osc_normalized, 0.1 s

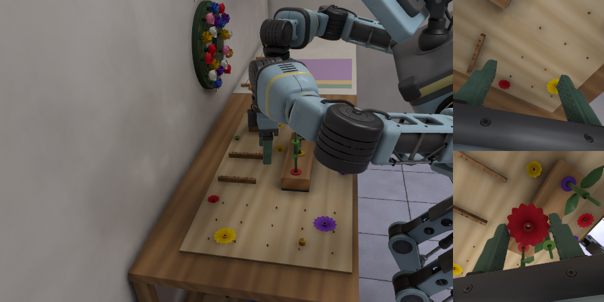R 521 -36 1016, 0 -1 -100, -73 -69 1, 50. L 521 203 992, 7 1 -100, -30 95 -1, 76. Base. Camera 331 1062 1545, 28 -80 -53, -96 -26 -10

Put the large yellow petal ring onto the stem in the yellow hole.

[-0.092, 0.113, 0.035, -0.003, 0.003, 0.174, 0.10, 0.074, 0.118, -0.096, -0.006, 0.014, 0.052, -0.38, 0.000, 0.000, 0.000]
